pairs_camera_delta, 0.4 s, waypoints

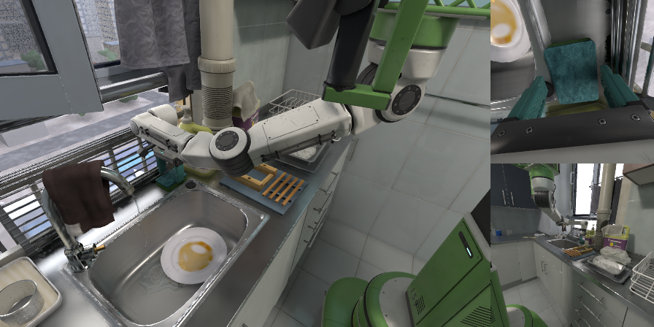R -275 38 914, -5 82 57, -84 -34 42, 80. Base. Camera 780, 6 -82 -57

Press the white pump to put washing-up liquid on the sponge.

position x=-1 y=+21 z=+16 rotation rx=+0.0 ry=+0.2 rz=+0.2 | base forward=+0 left=+0 turn_left=+0.0
